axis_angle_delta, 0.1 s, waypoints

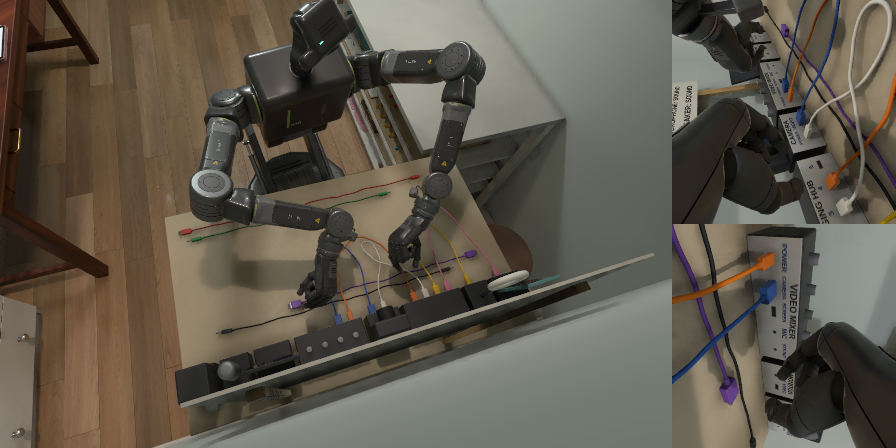R 643 -231 69, 3 -78 -63, 100 4 0, 11, tips 15 28 124, 16 65 125, 6 43 74, -10 40 66, -22 39 60. L 680 49 100, 77 -11 -63, 14 99 0, 16, tips 15 -25 125, 15 -69 125, 6 -43 74, -10 -40 66, -21 -39 59. Base. Camera 858 -300 997, -37 23 -90, 42 90 6

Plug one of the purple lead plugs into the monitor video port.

right position: -0.6 -0.8 -1.2; rotation: -0.04 0.01 -1.00 9.6; gripper: 1.2; thumb: 0.0 0.0 0.0; index: 0.0 0.0 0.0; middle: 0.0 0.0 -0.1; ring: 0.0 -0.1 -0.1; little: 0.0 0.0 0.0
left position: 0.1 0.0 -0.1; gripper: 1.6; thumb: 0.0 0.0 -0.1; index: 0.0 0.0 0.0; middle: 0.0 0.0 0.0; ring: 0.0 -0.1 0.0; little: 0.1 0.0 -0.1
base: 0.0 0.0 0.0
